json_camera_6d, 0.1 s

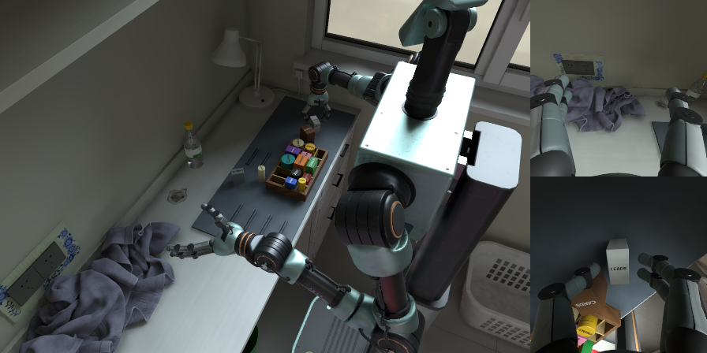R 214 -244 1745, 1 67 75, 96 -21 18, 51, tips 0 -34 145, 12 34 147, -12 34 147. L -188 132 1036, -88 -18 43, 43 -68 60, 126, tips 0 75 145, 12 -74 147, -12 -74 147. Base. Camera 1210, -1 -67 -74
{"right": {"position": [0.214, -0.244, 1.745], "rotation": [-0.274, -0.716, 0.642, 0.962, -0.211, 0.176], "gripper": 0.051, "thumb": [0.000, -0.034, 0.145], "index": [0.012, 0.034, 0.147], "middle": [-0.012, 0.034, 0.147]}, "left": {"position": [-0.188, 0.132, 1.036], "rotation": [-0.186, -0.715, -0.674, 0.431, -0.676, 0.598], "gripper": 0.126, "thumb": [0.000, 0.075, 0.145], "index": [0.012, -0.074, 0.147], "middle": [-0.012, -0.074, 0.147]}, "base": [0.000, 0.000, 0.000]}

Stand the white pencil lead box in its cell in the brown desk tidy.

{"right": {"position": [0.214, -0.237, 1.752], "rotation": [-0.275, -0.717, 0.641, 0.961, -0.212, 0.175], "gripper": 0.042, "thumb": [0.000, -0.030, 0.145], "index": [0.012, 0.029, 0.147], "middle": [-0.012, 0.029, 0.147]}, "left": {"position": [-0.188, 0.132, 1.037], "rotation": [-0.185, -0.716, -0.673, 0.431, -0.675, 0.599], "gripper": 0.126, "thumb": [0.000, 0.075, 0.145], "index": [0.012, -0.074, 0.147], "middle": [-0.012, -0.074, 0.147]}, "base": [0.000, 0.000, 0.000]}
